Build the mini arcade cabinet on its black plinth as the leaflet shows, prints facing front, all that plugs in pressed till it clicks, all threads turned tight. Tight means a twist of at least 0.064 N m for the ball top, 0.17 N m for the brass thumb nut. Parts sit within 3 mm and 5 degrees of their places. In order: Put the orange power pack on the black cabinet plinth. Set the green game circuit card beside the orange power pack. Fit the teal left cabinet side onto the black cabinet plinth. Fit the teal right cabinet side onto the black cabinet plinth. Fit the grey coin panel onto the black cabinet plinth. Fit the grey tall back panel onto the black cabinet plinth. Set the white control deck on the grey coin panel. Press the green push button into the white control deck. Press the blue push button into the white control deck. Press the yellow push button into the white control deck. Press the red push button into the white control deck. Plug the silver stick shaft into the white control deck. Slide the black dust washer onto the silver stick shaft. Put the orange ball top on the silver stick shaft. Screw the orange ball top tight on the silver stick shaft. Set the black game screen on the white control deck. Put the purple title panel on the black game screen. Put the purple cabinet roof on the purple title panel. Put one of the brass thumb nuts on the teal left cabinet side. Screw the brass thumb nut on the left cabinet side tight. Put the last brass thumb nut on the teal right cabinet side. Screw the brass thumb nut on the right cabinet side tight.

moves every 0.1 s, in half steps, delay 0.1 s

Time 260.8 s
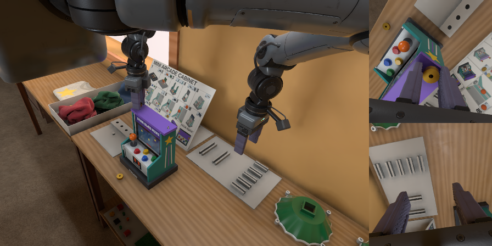C538 R554627380500600500428500430068e562517318 L464629433500600499539501592027e429531491

L500500500502612499500e514480498
L500500500502612499496
L500500500500614500500e513478496
L500500500500614500496
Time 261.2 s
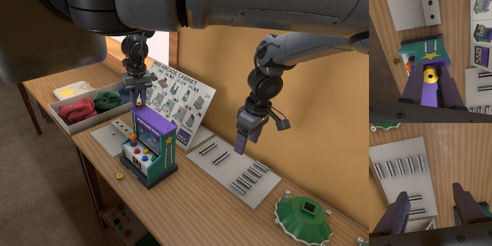C538 R554627380500600500428500430068e562517318 L464629433500600499596500530024e431527491

L500500500501612497505e515476493
L502500499501612497500
L502500499500612500500
L502500499500612500500e517472495
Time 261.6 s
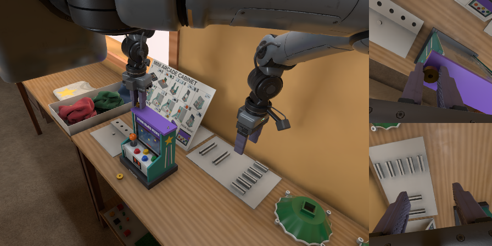C538 R554627380500600500428500430068e562517318 L464630433500600499584500446024e435522490

L502500499499614498500
L502500499501612497500
L502500499501612497500
L502500499499614498500
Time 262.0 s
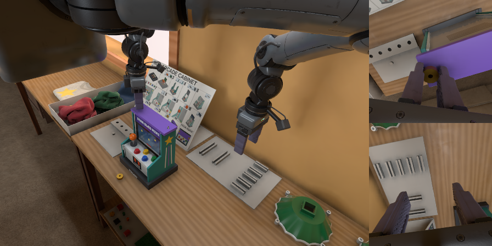C538 R554627380500600500428500430068e562517318 L464630433500600500524500403024e438516488

L502500499499612498500e502496499
L502500499500612500500e495508504
L502500499500612500500e497508503
L501500497499612498500e501502502
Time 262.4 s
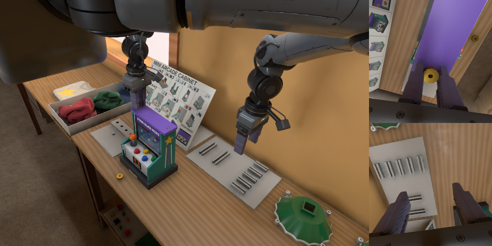C538 R554627380500600500428500430068e562517318 L464630433500600500432500426024e439515487

L501500497499612498500e497504503
L501500497499614498500
L499500498499614498500
L499500498501604497500
